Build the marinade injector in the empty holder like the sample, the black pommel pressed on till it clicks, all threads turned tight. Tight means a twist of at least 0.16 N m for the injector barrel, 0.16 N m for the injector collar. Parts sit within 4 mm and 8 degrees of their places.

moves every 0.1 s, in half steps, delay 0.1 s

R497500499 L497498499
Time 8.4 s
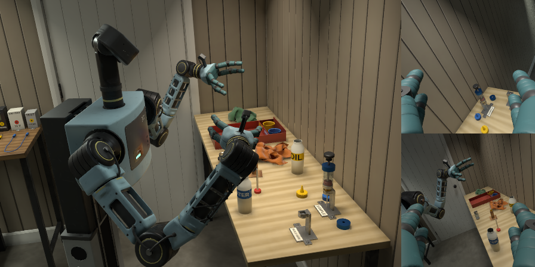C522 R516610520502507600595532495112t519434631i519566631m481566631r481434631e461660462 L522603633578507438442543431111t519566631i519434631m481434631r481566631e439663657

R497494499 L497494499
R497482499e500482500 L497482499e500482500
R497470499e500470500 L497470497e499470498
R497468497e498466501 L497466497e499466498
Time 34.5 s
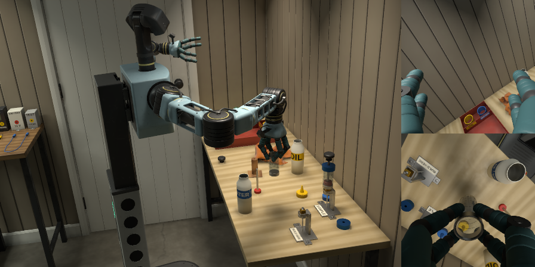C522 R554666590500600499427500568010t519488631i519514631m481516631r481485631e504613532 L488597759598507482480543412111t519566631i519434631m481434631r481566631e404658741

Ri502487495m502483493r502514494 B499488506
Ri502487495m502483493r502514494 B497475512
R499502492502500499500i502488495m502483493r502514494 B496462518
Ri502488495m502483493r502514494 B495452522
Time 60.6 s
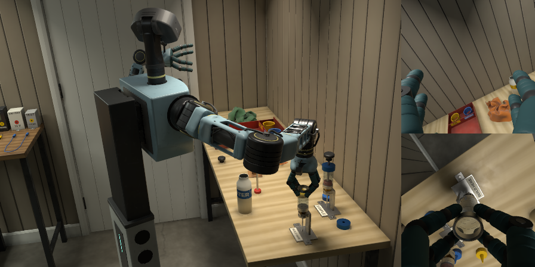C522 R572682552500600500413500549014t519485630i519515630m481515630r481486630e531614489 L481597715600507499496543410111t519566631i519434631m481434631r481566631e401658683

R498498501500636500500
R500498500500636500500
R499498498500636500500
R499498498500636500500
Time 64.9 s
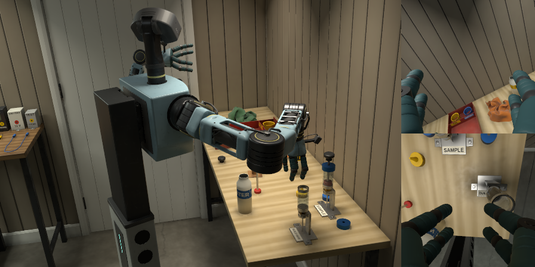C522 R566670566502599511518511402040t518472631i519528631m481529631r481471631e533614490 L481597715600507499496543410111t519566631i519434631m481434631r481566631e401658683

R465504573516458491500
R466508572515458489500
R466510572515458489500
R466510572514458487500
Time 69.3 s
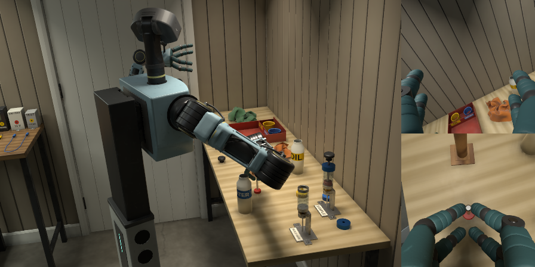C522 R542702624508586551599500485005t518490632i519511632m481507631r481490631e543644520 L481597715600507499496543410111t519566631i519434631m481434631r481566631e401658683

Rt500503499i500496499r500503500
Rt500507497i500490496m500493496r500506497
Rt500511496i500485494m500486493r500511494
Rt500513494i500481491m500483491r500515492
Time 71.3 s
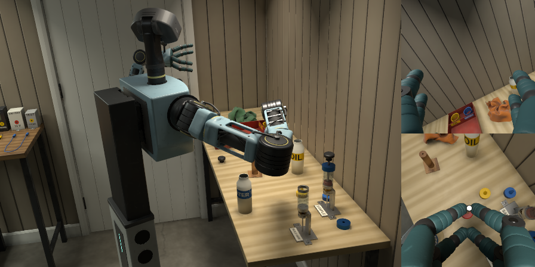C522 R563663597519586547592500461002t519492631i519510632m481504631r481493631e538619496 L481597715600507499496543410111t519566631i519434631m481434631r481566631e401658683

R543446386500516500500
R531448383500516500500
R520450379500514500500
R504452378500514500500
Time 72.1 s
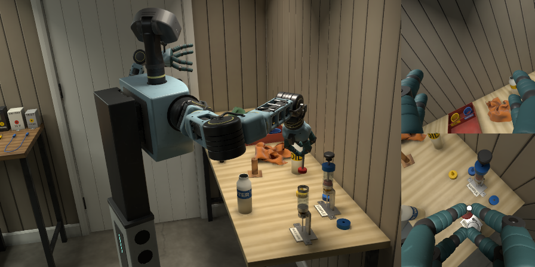C522 R571645556529586543584499445002t519492631i519510632m481504631r481493631e504596476 L481597715600507499496543410111t519566631i519434631m481434631r481566631e401658683

R458518411501516502500i501481491
R460542445500514500500t499510496i502481491
R465552476500510500500i502481491
R476540495i502481490
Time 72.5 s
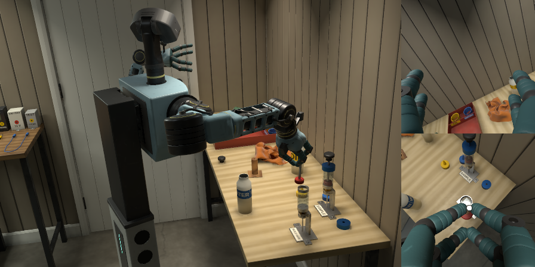C522 R564647540533585540578500437002t519492631i519510632m481504631r481493631e483592475 L481597715600507499496543410111t519566631i519434631m481434631r481566631e401658683

R487520501t500511495i502481491
Ri502481491
Ri502481491
Ri502481491
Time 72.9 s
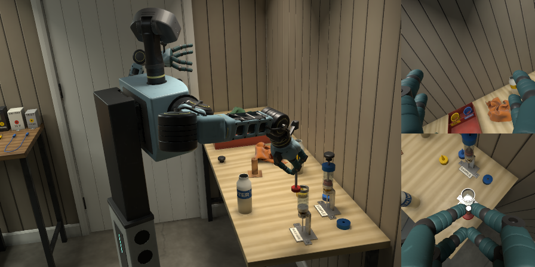C522 R561652539534585540577499436002t518491631i519510632m481504631r481493631e480591476 L481597715600507499496543410111t519566631i519434631m481434631r481566631e401658683

R503500503i502481491
R518500520i502481491
R532502538i502481491
R539504548500502500500i502481491
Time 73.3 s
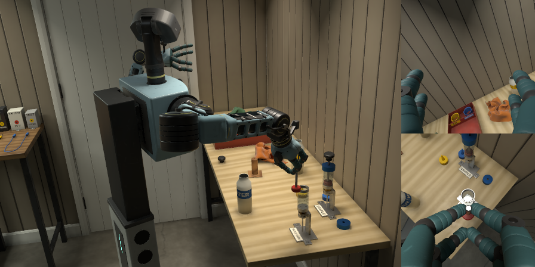C522 R562652540534586539577499436002t518491631i519510632m481504631r481493631e482591476 L481597715600507499496543410111t519566631i519434631m481434631r481566631e401658683

R537506545i502481491
R525508532i502481491
R514510518i502481491
R507512506i502481491
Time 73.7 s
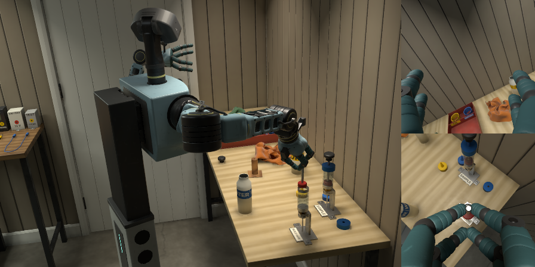C522 R568653548534586539576500435002t518491631i519510632m481504631r481493631e494592476 L481597715600507499496543410111t519566631i519434631m481434631r481566631e401658683

R503512501i502481491
R500514500i502481491
R496512500i502481491
R496508500i502481491
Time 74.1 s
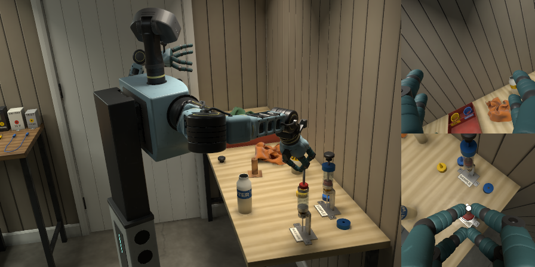C522 R570655549534586539576499435002t518491631i519510632m481504631r481493631e497592476 L481597715600507499496543410111t519566631i519434631m481434631r481566631e401658683

Ri502481491
Ri502481490
Ri502481490
Ri502481490
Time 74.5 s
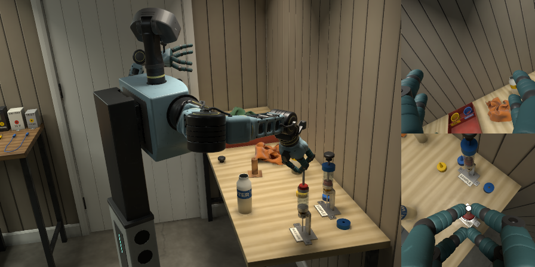C522 R569656549534585539576499435002t518491631i519510631m481504631r481493631e497592476 L481597715600507499496543410111t519566631i519434631m481434631r481566631e401658683

R500502500t500508497i501486494m500488494r500511495
Rt500503499i500495498m500496498r500504498
R500504500t500499500i500501500m500501500r500499500
Rt500497500i500503500m500503500r500497500
R500508500496500502500t500495500i500505500m500505500r500495500
R503516503489500509500t500483499i500516499m500518500r500485500
R507526506480500518500t500473499i500526499m500529500r500473500
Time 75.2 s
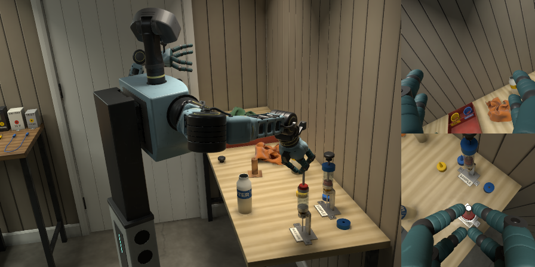C522 R569657549534586539576499435008t518488631i519513632m481507631r481490631e497592476 L481597715600507499496543410111t519566631i519434631m481434631r481566631e401658683

R509534511470500526500t500466499i500534499m500538500r500464500
R512540512467500530500t500472500i500528500m500533500r500468500
R513542514466500531500m500522499
R511542515465500529500t500493500i500509499m500511499
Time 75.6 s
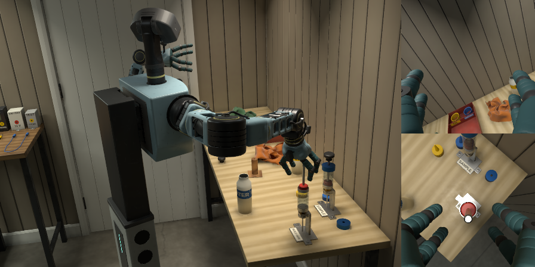C522 R570663550522594525576500435073t518455631i519543632m481541632r481458632e511597478 L481597715600507499496543410111t519566631i519434631m481434631r481566631e401658683

R510540513465500529500
R508538512468500525500
R503538507478500519500
R500538504
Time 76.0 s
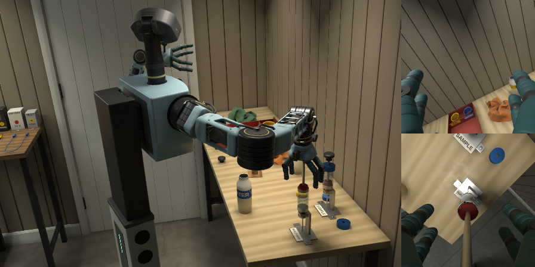C522 R572670552504600505576500435088t518448631i519552631m481552631r481448631e528610486 L481597715600507499496543410111t519566631i519434631m481434631r481566631e401658683

R497546499
R497558497
R498566496
R501566497
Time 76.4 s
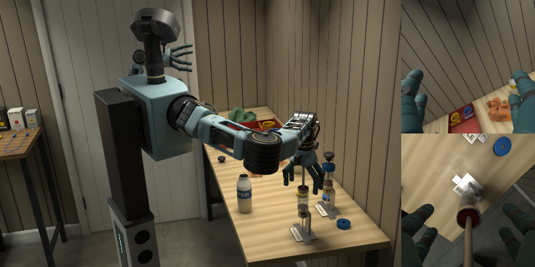C522 R572677553500600500576500435088t518448631i519552631m481552631r481448631e531615489 L480597715600507499496543410111t519566631i519434631m481434631r481566631e401658683

R501562497
R499554498
R497544497
R497534497
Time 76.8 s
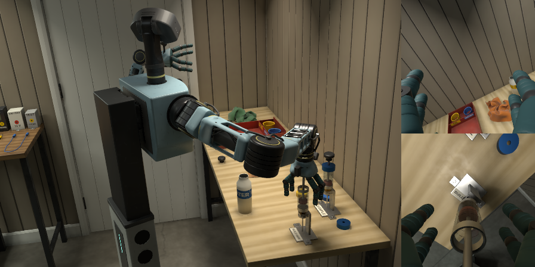C522 R573687553500600500576500435088t518448631i519552631m481552631r481448631e532618490 L481597715600507499496543410111t519566631i519434631m481434631r481566631e401658683

R498522496
hold
hold
R499512498500500500500
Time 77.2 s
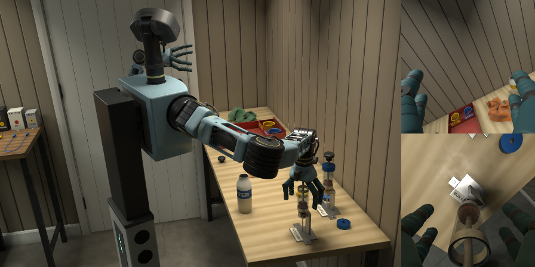C522 R572690553500600500576500435088t518448631i519552631m481552631r481448631e532618490 L480597715600507499496543410111t519566631i519434631m481434631r481566631e401658683

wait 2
R501474497
R501438497
R502410499500494500500
R497406499500486500500
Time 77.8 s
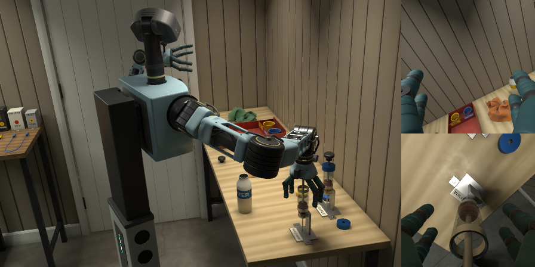C522 R573686553500600500576500435088t518448631i519552631m481552631r481448631e532617489 L481597715600507499496543410111t519566631i519434631m481434631r481566631e401658683

R496424500500472500500
R497448499500462500500
R501468497500454500500
R505476496500452500500
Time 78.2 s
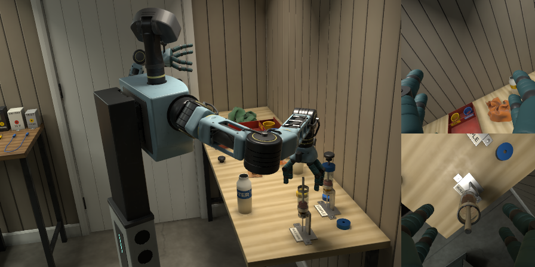C522 R572672553500600500584500446088t518448631i519552631m481552631r481448631e531614488 L481597715600507499496543410111t519566631i519434631m481434631r481566631e401658683

R505480496500452500500
R504484494500454500500
R501488493500454500500
R500490491500454500500
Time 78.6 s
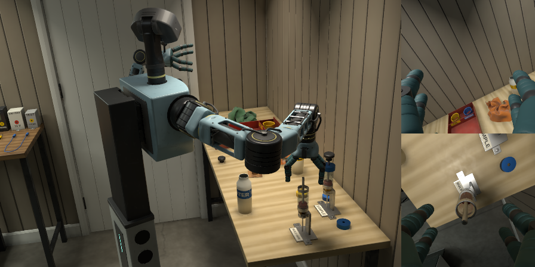C522 R573669552500600500596500473088t518448631i519552631m481552631r481448631e531613488 L481597715600507499496543410111t519566631i519434631m481434631r481566631e401658683

R500492491500452500500
R503494492500452500500
R505498491500452500500
R507498490500454500500
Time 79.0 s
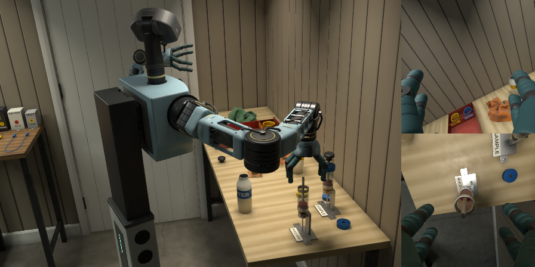C522 R574667551500600500600500502088t518448631i519552631m481552631r481448631e530613488 L481597715600507499496543410111t519566631i519434631m481434631r481566631e401658683

R507500490500454500500
R509500490500454500500
R509502491500452500500
R510504493500452500500
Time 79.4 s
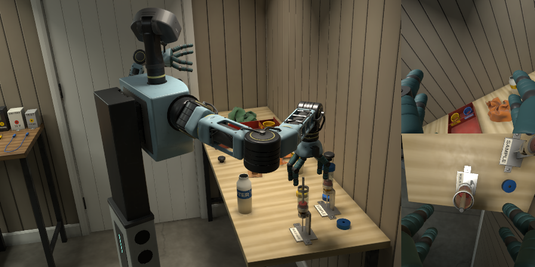C522 R575667549500600500595500530088t518448631i519552631m481552631r481448631e530612488 L481597715600507499496543410111t519566631i519434631m481434631r481566631e401658683

R513506494500452500500
R513508494500454500500
R515510495500454500500e509500505
R516512497500454500500
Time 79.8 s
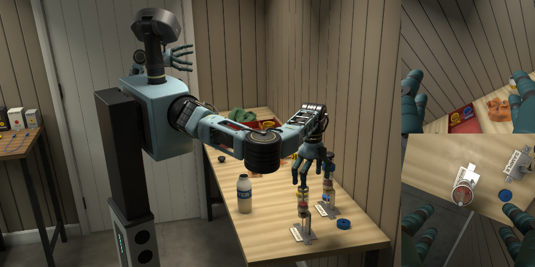C522 R578668548500600500583500556088t518448631i519552631m481552631r481448631e531613488 L481597715600507499496543410111t519566631i519434631m481434631r481566631e401658683

R519514498499452498500
R520516500499452498500
R521518502500452500500
R521518504500454500500
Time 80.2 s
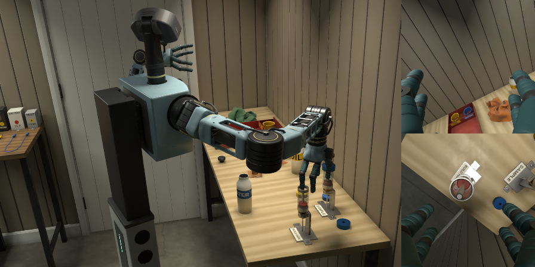C522 R581671548500600500563500578088t518448631i519552631m481552631r481448631e532614490 L481597715600507499496543410111t519566631i519434631m481434631r481566631e401658682

R524520505500454500500
R524518505502456499500
R517514503502468499500
hold
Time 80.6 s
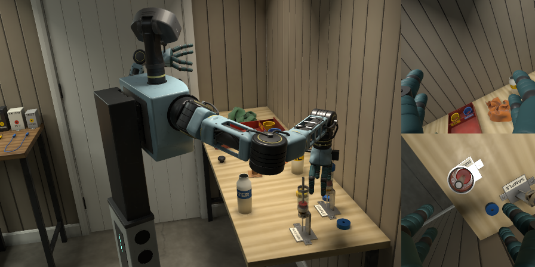C522 R586674549499600500538500592088t518448631i519552631m481552631r481448631e535616492 L481597715600507499496543410111t519566631i519434631m481434631r481566631e401658682

R500500500499496498500
hold
hold
R508508503500484500500
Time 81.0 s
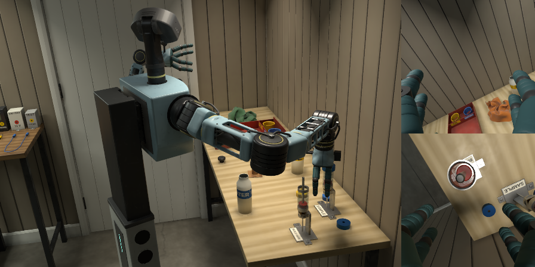C522 R587675549500600500532500595088t518448631i519552631m481552631r481448631e535617493 L481597715600507499496543410111t519566631i519434631m481434631r481566631e401658682

R518516505500468500500
R526522508500456500500
R526524510500454500500
R526524510500452500500
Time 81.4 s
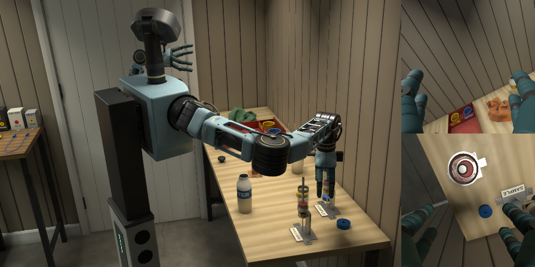C522 R590677550500600500517500599088t518448631i519552631m481552631r481448631e537619495 L481597715600507499496543410111t519566631i519434631m481434631r481566631e401658682

R526524510499452498500
R526524510501452497500
R525526511501454497500
R525528511500454500500
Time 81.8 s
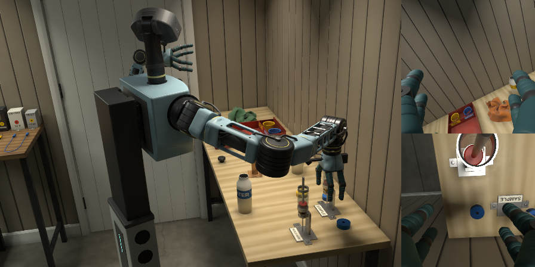C522 R595682552500600500488500599088t518448631i519552631m481552631r481448631e540622499 L481597715600507499496543410111t519566631i519434631m481434631r481566631e401658682

R525528511500454500500
R524528514500452500500
R523528512501452497500
R523528512499452498500
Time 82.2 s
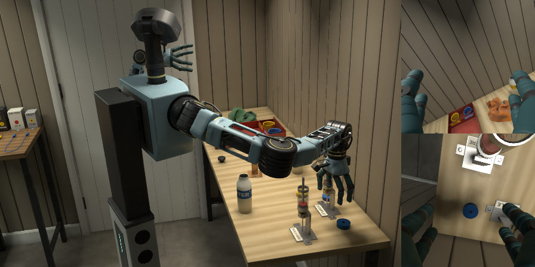C522 R599687554499600500460500592088t518448631i519552631m481552631r481448631e543625504 L481597715600507499496543410111t519566631i519434631m481434631r481566631e401658682

R520528511499454498500e514510527
R520528511500454500500e514506527
R520528511502454499500
R517528510502452499500
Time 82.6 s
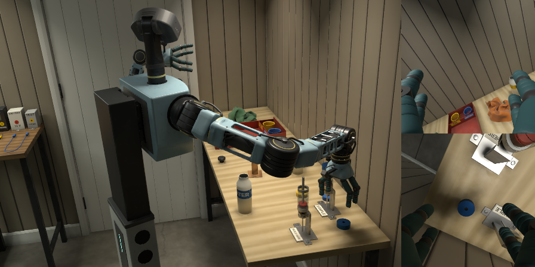C522 R603692557499600500436500576088t518448631i519552631m481552631r481448631e545627508 L481597715600507499496543410111t519566631i519434631m481434631r481566631e401658682

R517530510499452498500
R517528508499452498500
R515528509499454498500
R514526507499454498500
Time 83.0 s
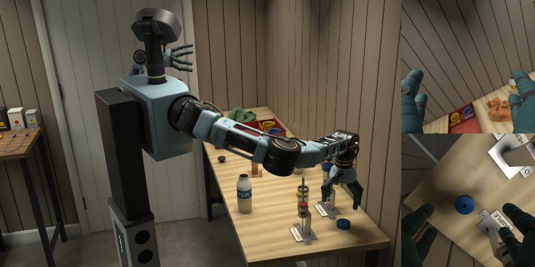C522 R606697558499600500418499558088t518448631i519552631m481552631r481448631e547629513 L481597715600507499496543410111t519566631i519434631m481434631r481566631e401658683

R511528506499454498500
R509526505500452500500
R509526505502452499500
R506526504502452499500
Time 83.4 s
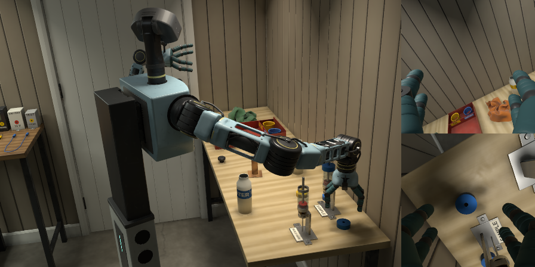C522 R609703560500600499404500528088t518448631i519552631m481552631r481448631e548631517 L481597715600507499496543410111t519566631i519434631m481434631r481566631e401658683

R505526502500454500500
R503532501499460498500
R501534502499468498500
R499526498500480500500
